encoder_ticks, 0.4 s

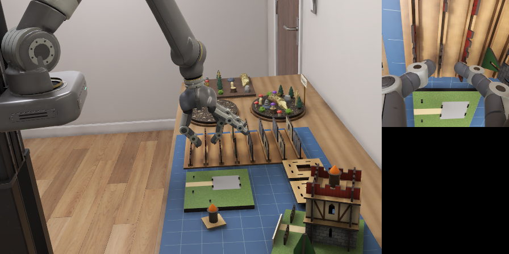R joints -37 40 -31 125 50 24 -41, 511 64 81, 11 -1 -99, 99 -9 12, 28, tips 0 -27 176, 30 125 157, 0 24 178, -30 124 157. Torso joints 857. Base. Camera 357 -1173 624, 8 92 -37, 99 -12 -8
1632,2507,1697,3472,2617,2325,1582,28,0,-27,176,30,125,157,0,24,178,-30,124,157,857,0,0,2048

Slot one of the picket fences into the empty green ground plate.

1635,2523,1707,3469,2639,2310,1607,28,0,-27,176,30,126,157,0,25,179,-30,125,157,857,0,0,2048
